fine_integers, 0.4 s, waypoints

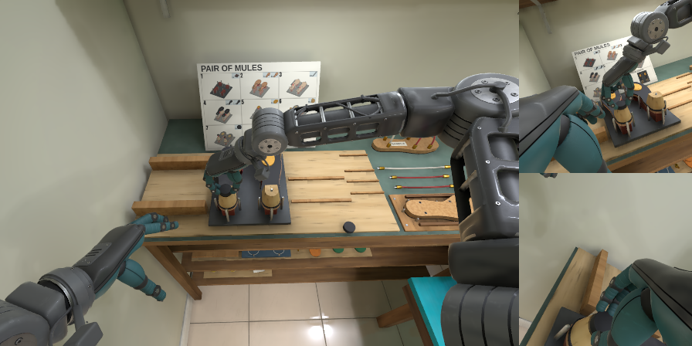R 529 -256 1019, 2 2 -100, 81 58 3, 25, tips 14 26 124, 24 64 125, 7 67 125, -10 42 56. L 437 -51 1107, -14 -39 -91, -70 69 -18, 96, tips 15 12 123, 21 -106 124, 4 -106 125, -13 -107 122. Head -46 50. Camera 213 -56 1522, 44 -46 -77, -72 -69 0
52949,-25614,101916,14318,27869,400,2487,1446,2575,12422,2366,6389,12493,657,6735,12530,-994,4237,5574,43741,-5122,110695,10334,-26263,4530,9600,1504,1199,12309,2109,-10567,12423,398,-10620,12530,-1253,-10690,12154,-8099,8771

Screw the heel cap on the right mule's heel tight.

53029,-25441,101924,21709,22468,477,1037,1678,4292,11937,2223,5590,12245,623,5769,12181,-988,4160,5648,43724,-5126,110691,10348,-26264,4527,9600,1501,1198,12309,2112,-10565,12424,397,-10619,12530,-1256,-10690,12154,-8081,8777
